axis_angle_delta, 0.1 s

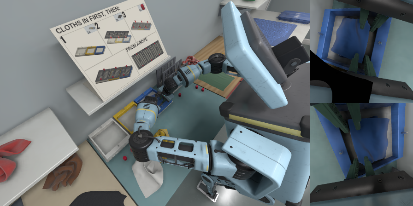R 609 31 38, 37 5 -93, 93 0 37, 18. L 608 124 37, 34 -35 -87, -93 0 -36, 17. Base. Camera 119 517 821, 50 -42 -76, -72 -69 -9

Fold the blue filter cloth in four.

right position: -0.1 0.0 1.0; rotation: 0.21 -0.98 0.00 0.5
left position: -0.1 0.1 1.1; rotation: -0.45 -0.68 -0.58 0.9
base: 0.0 0.0 0.0
